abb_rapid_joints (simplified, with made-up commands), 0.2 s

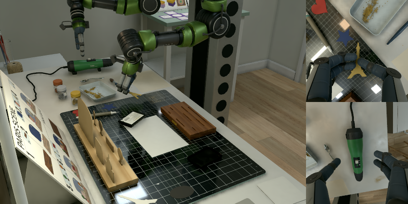R joints 19 -3 104 41 -104 90, 433 -269 112, 0 0 -100, -18 -98 0, 80, tips 0 -49 146, 12 48 146, -12 48 146. L joints 2 -10 103 37 -112 43, 384 144 66, 19 -17 -97, -74 -67 -2, 2, tips 0 10 130, 12 -9 130, -12 -9 131. Torso joints 702. Base. Camera 817 1213 634, -40 -78 -47, -89 46 0
T_ROB_R: MoveAbsJ [19.0,-3.5,104.5,40.7,-103.9,90.5], v10, fine, tool0;
T_ROB_R: g_MoveTo 79.8;
T_ROB_R: Set_thumb [0.0,-48.9,145.6];
T_ROB_R: Set_index [11.5,48.1,146.4];
T_ROB_R: Set_middle [-11.5,48.0,146.4];
T_ROB_L: MoveAbsJ [1.8,-10.4,102.5,36.9,-112.1,43.2], v10, fine, tool0;
T_ROB_L: g_MoveTo 1.5;
T_ROB_L: Set_thumb [0.0,9.8,130.4];
T_ROB_L: Set_index [11.5,-8.6,130.4];
T_ROB_L: Set_middle [-11.5,-9.1,131.3];
Set_torso [702.1];
Set_base [0.0,0.0,0.0];

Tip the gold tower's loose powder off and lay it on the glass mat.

T_ROB_R: g_MoveTo 80.0;
T_ROB_R: Set_thumb [0.0,-48.3,145.8];
T_ROB_R: Set_index [11.5,47.5,147.1];
T_ROB_R: Set_middle [-11.5,47.3,147.1];
T_ROB_L: MoveAbsJ [1.5,-6.8,96.9,38.0,-112.8,56.2], v150, fine, tool0;
T_ROB_L: g_MoveTo 0.0;
T_ROB_L: Set_thumb [0.0,4.8,127.6];
T_ROB_L: Set_index [11.5,-6.2,129.3];
T_ROB_L: Set_middle [-11.5,-4.9,129.3];
Set_base [0.0,0.1,0.0];
